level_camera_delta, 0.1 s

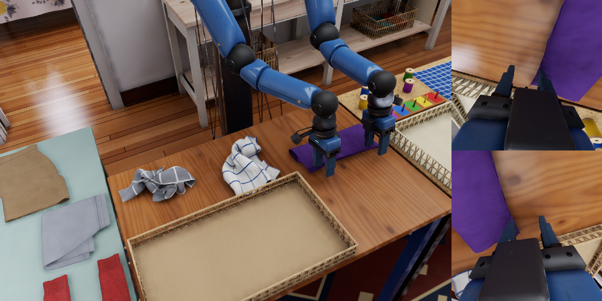R 248 837 761, 7 98 -18, 40 -19 -90, 50. L 431 836 841, 8 98 -17, -39 19 90, 50. Base. Camera 872, -5 70 72, 100 7 0

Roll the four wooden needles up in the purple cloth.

R499482506501500501512 L496482504501500501512 B500500500
